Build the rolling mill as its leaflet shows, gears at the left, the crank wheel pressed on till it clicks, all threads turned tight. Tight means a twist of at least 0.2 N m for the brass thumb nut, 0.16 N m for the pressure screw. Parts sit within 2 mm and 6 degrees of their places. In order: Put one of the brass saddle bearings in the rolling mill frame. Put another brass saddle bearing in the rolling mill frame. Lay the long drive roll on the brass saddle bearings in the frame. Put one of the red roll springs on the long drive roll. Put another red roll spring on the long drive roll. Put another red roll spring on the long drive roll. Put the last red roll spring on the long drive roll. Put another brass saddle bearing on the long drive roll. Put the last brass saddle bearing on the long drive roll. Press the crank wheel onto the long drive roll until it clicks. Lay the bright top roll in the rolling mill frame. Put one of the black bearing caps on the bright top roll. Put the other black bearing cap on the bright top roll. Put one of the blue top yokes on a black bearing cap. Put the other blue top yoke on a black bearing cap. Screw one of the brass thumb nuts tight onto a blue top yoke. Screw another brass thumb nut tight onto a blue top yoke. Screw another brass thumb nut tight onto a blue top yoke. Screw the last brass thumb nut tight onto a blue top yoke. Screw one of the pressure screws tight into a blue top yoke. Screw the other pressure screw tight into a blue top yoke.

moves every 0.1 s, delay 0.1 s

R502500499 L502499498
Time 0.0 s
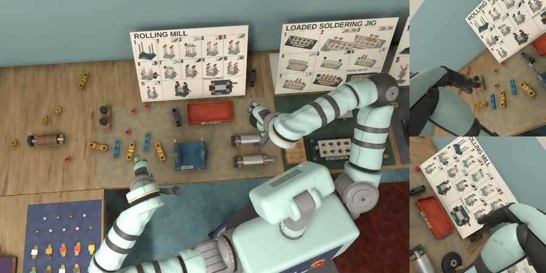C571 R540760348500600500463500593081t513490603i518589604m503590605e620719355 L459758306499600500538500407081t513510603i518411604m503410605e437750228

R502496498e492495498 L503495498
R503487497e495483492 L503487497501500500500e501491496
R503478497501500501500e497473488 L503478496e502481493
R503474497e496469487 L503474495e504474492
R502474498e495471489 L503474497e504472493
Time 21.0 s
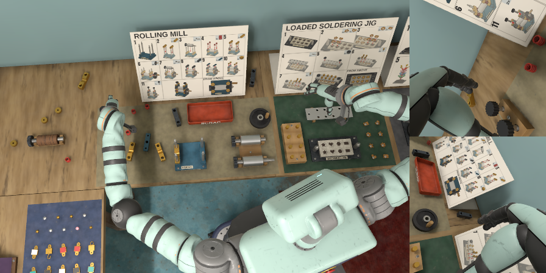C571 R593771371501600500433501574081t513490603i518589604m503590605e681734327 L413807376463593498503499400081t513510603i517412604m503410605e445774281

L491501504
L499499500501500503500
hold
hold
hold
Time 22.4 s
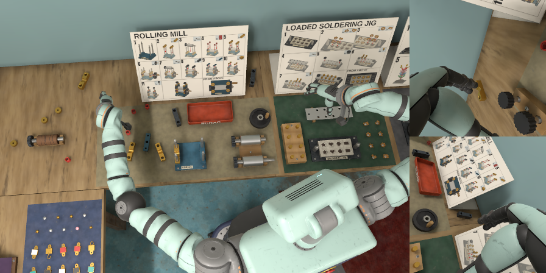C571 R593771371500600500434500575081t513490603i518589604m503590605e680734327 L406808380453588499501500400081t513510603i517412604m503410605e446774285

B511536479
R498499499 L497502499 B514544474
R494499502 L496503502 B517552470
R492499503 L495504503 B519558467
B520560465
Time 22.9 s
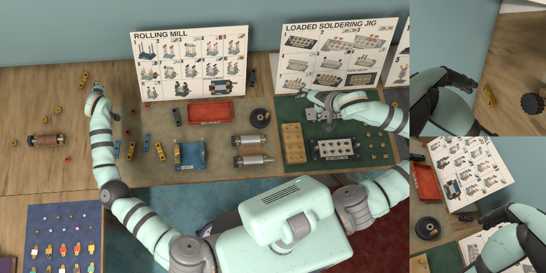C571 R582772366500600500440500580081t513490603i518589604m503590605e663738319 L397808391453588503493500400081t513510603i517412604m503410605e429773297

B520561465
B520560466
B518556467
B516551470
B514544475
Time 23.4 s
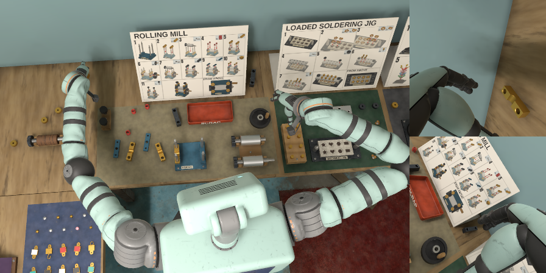C571 R561771363500600500451500587081t513490603i518589604m503590605e637738306 L381809413454589509480500402081t513510603i517412604m503410605e402773314

B511535480
B508524486
B504514492
L504495498
hold
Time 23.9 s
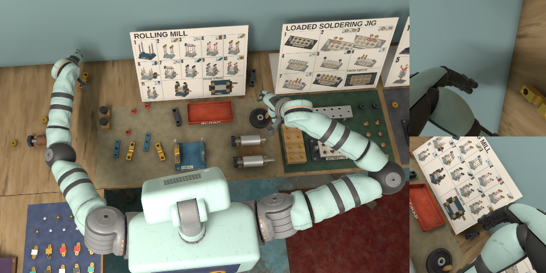C571 R550772363500600500458501591081t513490603i518589604m503590605e623738300 L374810425455589512473499404081t513510603i517412604m503410605e389773324

hold
R500499500
hold
hold
hold
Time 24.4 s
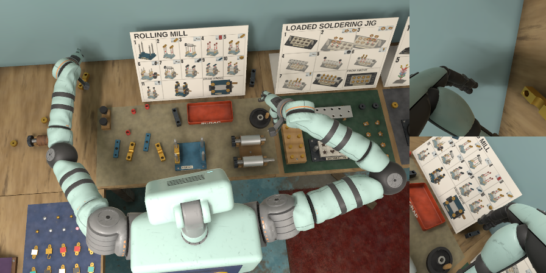C571 R551772363500600500458500591081t513490603i518589604m503590605e622739301 L375809424455588512473499404081t513510603i517412604m503410605e389773324

hold
hold
hold
L500514499
L500529499
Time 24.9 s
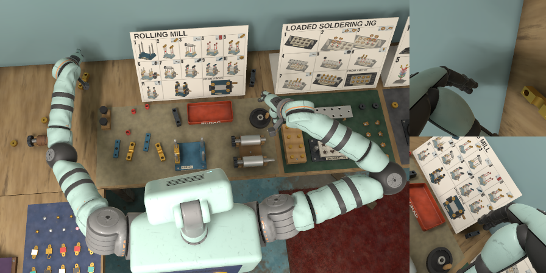C571 R551772363500600500458500591081t513490603i518589604m503590605e622738300 L375809424455588512473499404081t513510603i517412604m503410605e389773324

L501530499501501500500
L501524498
L500512498
L500502498
hold
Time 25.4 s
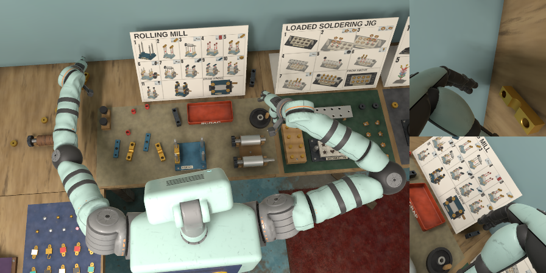C571 R551772363500600500458500591081t513490603i518589604m503590605e622738300 L375823424455588513472500404081t513510603i517412604m503410605e392778324

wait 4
L499498498
hold
L500498498
hold
hold
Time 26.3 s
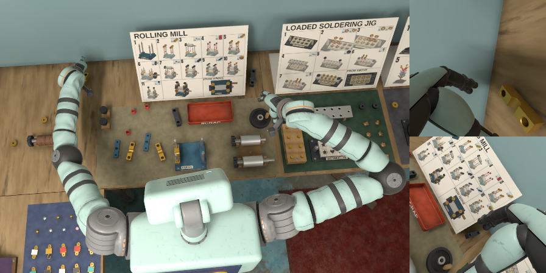C571 R551772363500600500458500591081t513490603i518589604m503590605e622738300 L375823424455588513472500404081t513510603i517412604m503410605e391778324

L503508497500501500500
L506518495500502500500
L505520496
L503518497
L501516497
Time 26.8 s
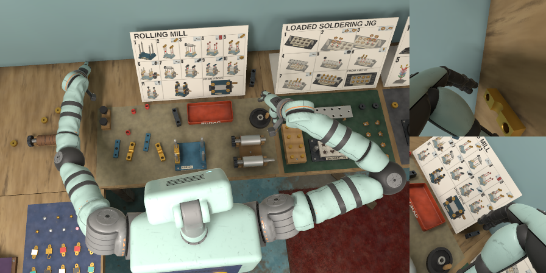C571 R551772363500600500458500591081t513490603i518589604m503590605e622738300 L377830423455588514471500404081t513510603i517412604m503410605e392781323

L501513498
L500507499
L500501499
hold
Lt500493501i500503501m500503500
Lt500491501i500505501m500505500
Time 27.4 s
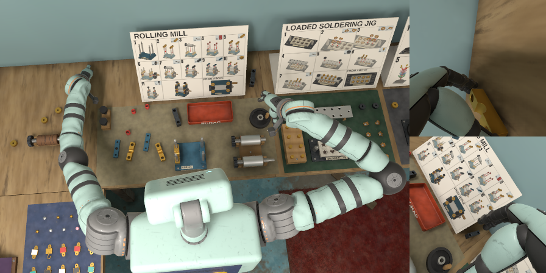C571 R551772363500600500458500591081t513490603i518589604m503590605e622738300 L377836423455588514471500404081t513510603i517412604m503410605e395783324

Li500505501
Lt500494500i500502500m500505500
L500498498t499500500i500495499m500505500
Lm500505500
Lm500505500
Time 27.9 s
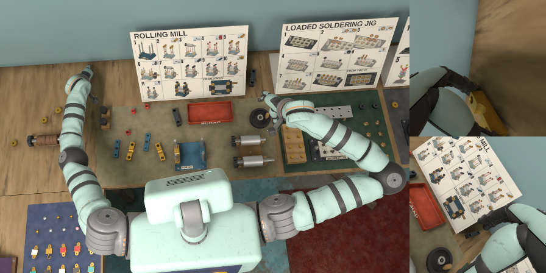C571 R551772363500600500458500591081t513490603i518589604m503590605e622738300 L377836423455588514470500404072t513502604i517418606m504417605e395783323

Lm500505500
Lt501494501i500501500m500501500
Lt501482501i500508502m500504500
Lt501472500i500515503m500507500
Lt501471498i500514502m500511499
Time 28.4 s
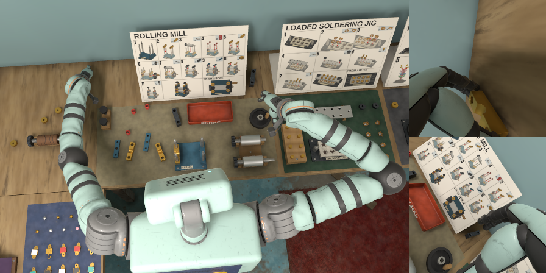C571 R551772363500600500458500591081t513490603i518589604m503590605e622738300 L377836423455588514471500404069t513501605i517418606m504420605e395783323

Li499514502m500512499
Lm501513499
Li498508500m502518498
hold
hold
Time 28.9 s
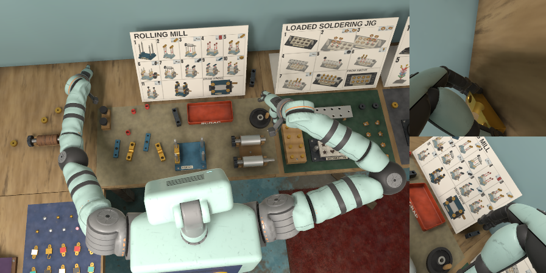C571 R551772363500600500458500591081t513490603i518589604m503590605e622738301 L377835423455588514471500404062t513496605i519425608m502418605e395783324

L502486497t501475498i498502500
L504474493
L511468485500499499500
L519467476500499497500t500475497i498499499m503519498
L523465471499498497500
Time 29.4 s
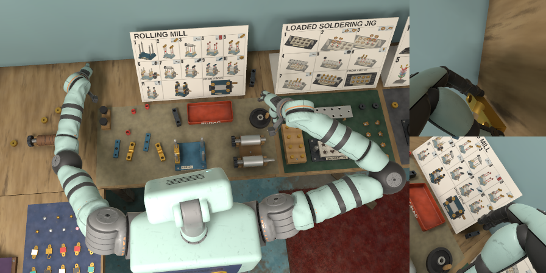C571 R551772363500600500458500591081t513490603i518589604m503590605e622738300 L379827420456589513471500404059t513495605i518430608m501417605e389783319

L526465468499498497500
L529470465499498496500e483496484
L530476463498497496500t499476498i498500500m503520499
L531479462498497495500
L532479461498497495500
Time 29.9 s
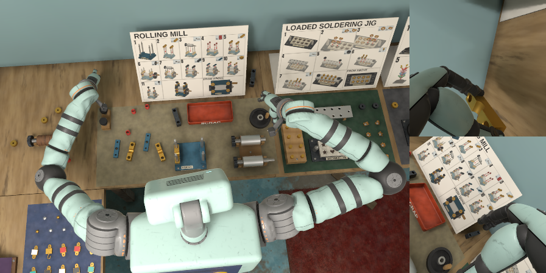C571 R551772363500600500458500591081t513490603i518589604m503590605e622738300 L395811403460591511475501403059t513495605i518429608m502417605e378782308

L532479461498497496500
L532480461498497496500t498477497i498502499m503521498
L532480461498497495500
L533480461498497495500
L532479461498497496500
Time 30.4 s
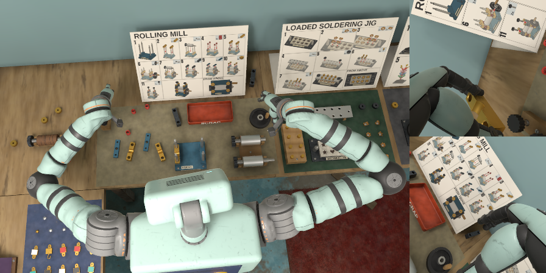C571 R551772363500600500458500591081t513490603i518589604m503590605e622739301 L413801382468594508480501402059t512495605i518429608m502416605e374780303

L532479461498497496500
L531480462498498496500
L529481465498498496500
L523484472498498497500t502476497i497500499m503521498
L516489480499498498500
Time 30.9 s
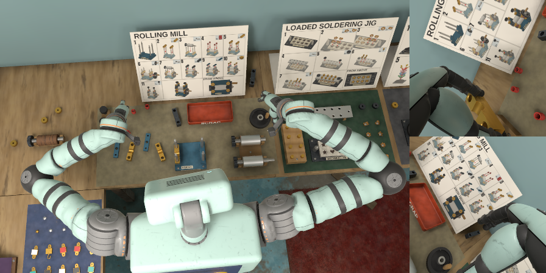C571 R551772363500600500458500591081t513490603i518589604m503590605e622739301 L430791362475597505485501401059t511495605i518430608m502417605e373771307

L508493489
L502496495499500499500
L500498498
hold
B499500500
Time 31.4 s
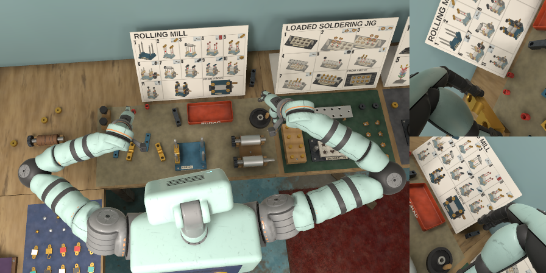C571 R551772363500600500458500591081t513490603i518589604m503590605e622739301 L434789356477597503486500401059t511495605i518430608m503417605e373766310

B491501500
B477501499
B462502499
B452503499
B450503498
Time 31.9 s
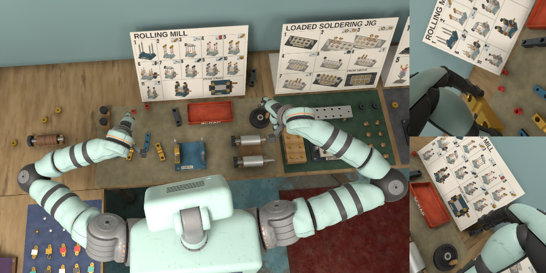C571 R552772355500600499458501591081t513490603i518589604m503590605e623738290 L435790349477597503486499401059t511495605i518430608m503417605e373766300

B454502498
B463502499
B478501500
hold
hold
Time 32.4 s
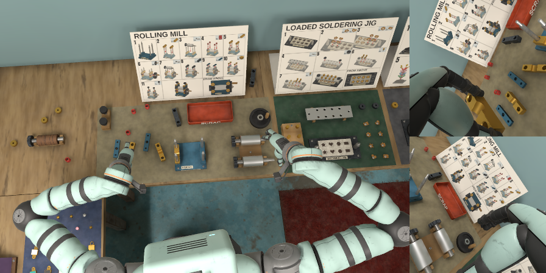C571 R553771329500600500458500591081t513490603i518589604m503590605e624739269 L436788324477597504485500401059t511495605i518430608m503417605e375767279

Lt502476498i496499500m503522499
hold
hold
hold
hold
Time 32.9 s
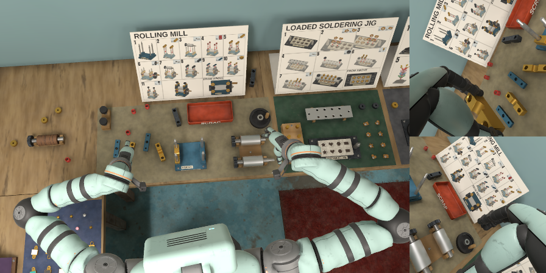C571 R553772331500600500458500591081t513490603i518589604m503590605e624738269 L436789326477597503485500401059t512495605i517429608m503416605e374766279

hold
L515501505500499502500
L531503509501498504500
L541503511501498505500
L547504512501497505500e547492542
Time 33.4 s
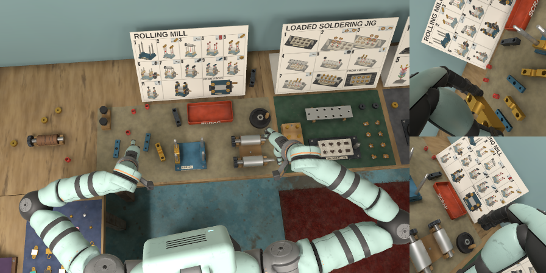C571 R553772331500600500458500591081t513490603i518589604m503590605e624739269 L442790328474596503487500401060t512495605i517429608m503416605e380765287

L550505514501497505500
L550505514501498506500e554481534
L549505514501498506500e555481528
L549505514501497505500e556483522
L547505513501497504500e556486516
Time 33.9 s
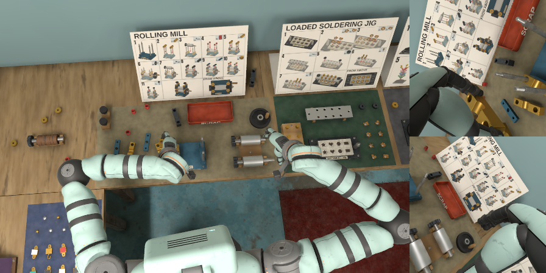C571 R553772331500600500458500591081t513490603i518589604m503590605e624738269 L469794337462592502492499400060t513494605i517429608m503416606e409756307

L544504512501498504500t499477497m504522498
R499498498 L534505509501499503500
L523506505501499501500
L511504501
hold
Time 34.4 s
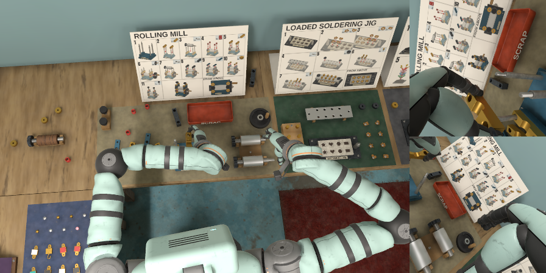C571 R554772331500600500458500591081t513490603i518589604m503590605e624738269 L490798343454589501497500400060t512495605i517429608m504416605e434752313

L499498499
hold
L501498499500500500500
L511499498
L520499498500499501500
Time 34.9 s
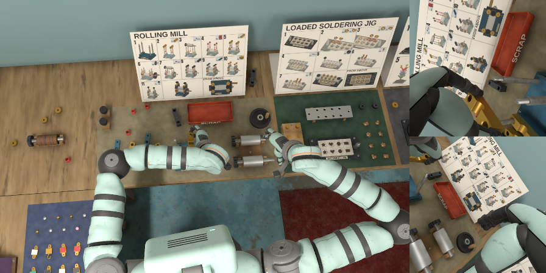C571 R553772331500600500458500591081t513490603i518589604m503590605e624738269 L491798344455589501497500400060t511495605i517429608m504416605e435753313

L521501499500498501500
L518503499t502477498m502522499
L510509498e512503498
L502514498e505505499
L498511499
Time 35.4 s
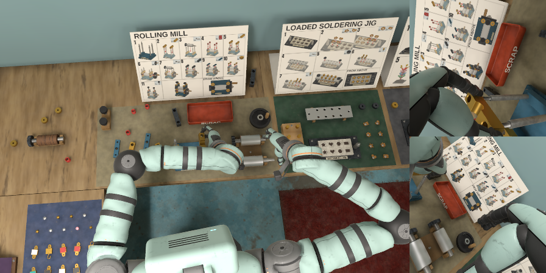C571 R554772331500600500458500591081t513490603i518589604m503590605e624738269 L501801344454589500499500400060t512495605i517429608m504416606e446753312

L499504499
L499500499
L498500499
L497501499
hold
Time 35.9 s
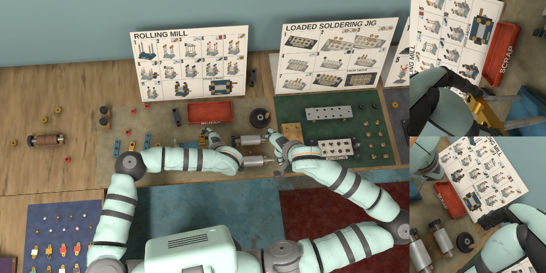C571 R553772331500600500458500591081t513490603i518589604m503590605e624739269 L501804344454589501499500400060t512495605i517429608m504416606e446754312

L498501498
L498503498
L498509499
L498516499
L498526499
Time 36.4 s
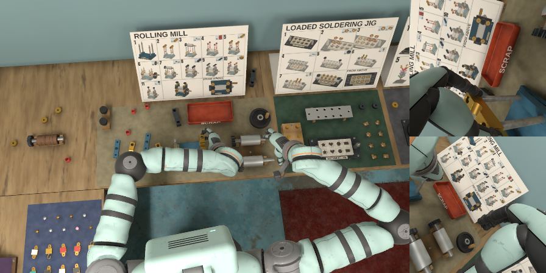C571 R553772331500600500458500591081t513490603i518589604m503590605e624739269 L501806344454589501499501400060t512495605i516428608m504416606e446755312

L498533500i500499500
L497534500t499478496i502507499m498513499
L496532499t500479494i502510497m497513498
L494526499t499481494i502510496m497513498
L495518497t502481493i501516494m498523497
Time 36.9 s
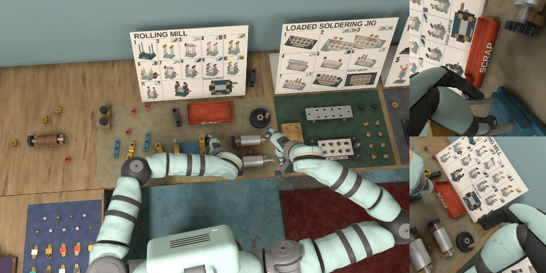C571 R554772331500600500458500591081t513490603i518589604m503590605e624739269 L501822344454589501499500400029t514473603i516437608m506427605e448766310

L496510496t501488496
Li500508497
Lt500498500i500502500
Li500501499
L498498498500500500500
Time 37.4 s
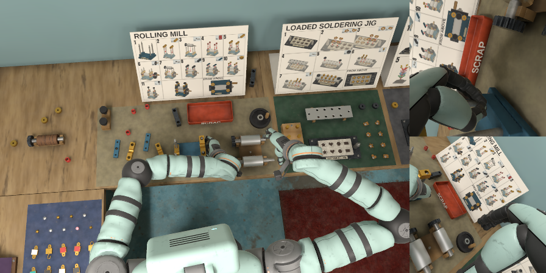C571 R554772331500600500458500591081t513490603i518589604m503590605e624738269 L501826345454589502498501400006t515457598i517449603m506429606e448769309

Li500502499
Lt500496498i500505499m498522495
hold
Lt500496498
Lt500500501i500502499m499517496
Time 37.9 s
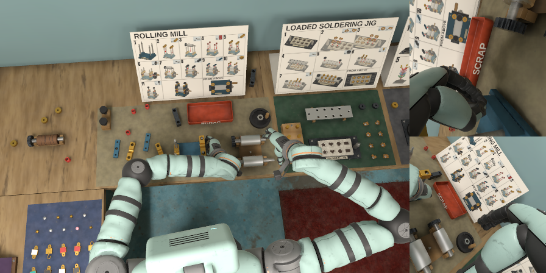C571 R554772331500600500458500591081t513490603i518589604m503590605e624738269 L502826345454589503497501400003t515457597i517450603m505432607e448768309

Lt499506503i500497501m499515497
Lt499523508i500482504m499499500
Lt498544507i500467503m499483500
Lt499546503i500466500m499479499
Lt500534498m498480497
Lt498538495m498491498
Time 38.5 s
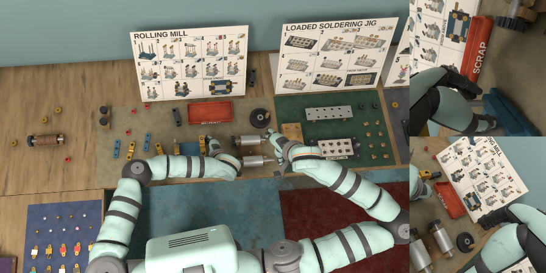C571 R553772331500600500458500591081t513490603i518589604m503590605e624738269 L501825345454589503497502400047t515478606i517420607m505419607e448768309

Lt497541491m499498499
Lt496521493
Lt499502499
Lt500493503
hold
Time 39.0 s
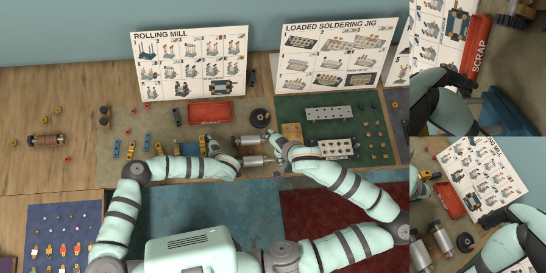C571 R553771331500600500458500591081t513490603i518589604m503590605e624738269 L501826344454589502498501400081t512518600i517413605m503410605e448769309

Lt500495502
hold
hold
hold
hold
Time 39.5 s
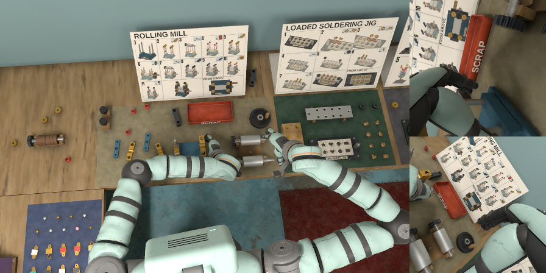C571 R553772331500600500458500591081t513490603i518589604m503590605e624739269 L501826345454589502498501400081t512510603i517413605m503410605e448769309

hold
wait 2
L498489498
L498479497500499499500
L498476497
L497476497499499500500
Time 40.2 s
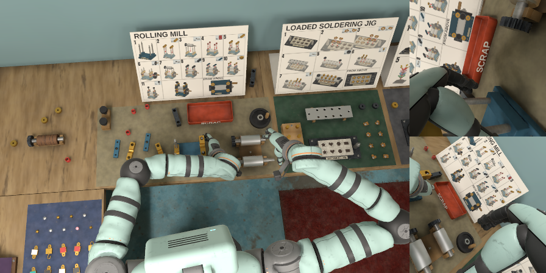C571 R553772331500600500458500591081t513490603i518589604m503590605e624739269 L501822344454589501498501400081t512510603i517413605m503410605e448766310

L497477497
L498477497500499500500
L498478497500498500500
L498480497
L499487498
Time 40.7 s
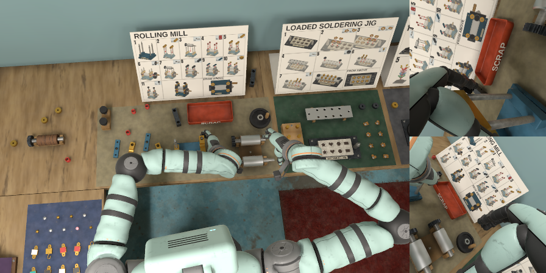C571 R553772331500600500458500591081t513490603i518589604m503590605e624739269 L500810343455589500500500400081t512510603i517413605m504410605e446758312

L499495498
hold
Lt500494501i500503500m500503500
Lt500492501i500505500m500506500
Lt500492501i500504500
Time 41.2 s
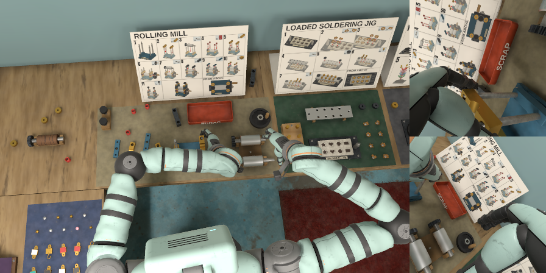C571 R553772331500600500458500591081t513490603i518589604m503590605e624739269 L500807343454589500501500400081t513509604i518413605m504411605e446755312

Lt500495500i500501499m500500501
Lt500496500i500499499
Lt500496500i500498499
Lt500495500i500493498
Lt500495500m500499500
